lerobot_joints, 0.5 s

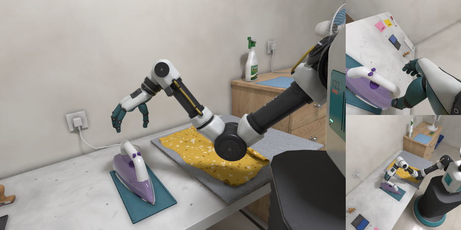R joints 46 6 105 25 -100 -35, 608 -212 225, 27 -11 -96, 73 67 12, 80, tips 15 -1 124, 21 94 125, 4 94 125, -12 95 122, -26 92 108. Torso joints 270. Camera 255 386 491, 30 -90 -33, -95 -28 -9
{"j1.pos": 45.7, "j2.pos": 5.9, "j3.pos": 104.8, "j4.pos": 24.5, "j5.pos": -100.2, "j6.pos": -34.6, "grip.pos": 83, "thumb_x.pos": 15.3, "thumb_y.pos": -0.6, "thumb_z.pos": 124.1, "index_x.pos": 21.3, "index_y.pos": 94.4, "index_z.pos": 125.3, "middle_x.pos": 4.3, "middle_y.pos": 94.1, "middle_z.pos": 125.0, "ring_x.pos": -12.4, "ring_y.pos": 94.5, "ring_z.pos": 121.7, "little_x.pos": -26.4, "little_y.pos": 92.2, "little_z.pos": 108.0, "t1.pos": 270.2}

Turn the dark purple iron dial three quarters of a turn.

{"j1.pos": 31.4, "j2.pos": 23.6, "j3.pos": 112.4, "j4.pos": 53.8, "j5.pos": -72.9, "j6.pos": -26.9, "grip.pos": 83, "thumb_x.pos": 15.4, "thumb_y.pos": -0.8, "thumb_z.pos": 124.1, "index_x.pos": 21.2, "index_y.pos": 94.5, "index_z.pos": 125.2, "middle_x.pos": 4.4, "middle_y.pos": 94.3, "middle_z.pos": 125.0, "ring_x.pos": -12.4, "ring_y.pos": 94.6, "ring_z.pos": 121.7, "little_x.pos": -27.1, "little_y.pos": 95.5, "little_z.pos": 106.4, "t1.pos": 270.2}
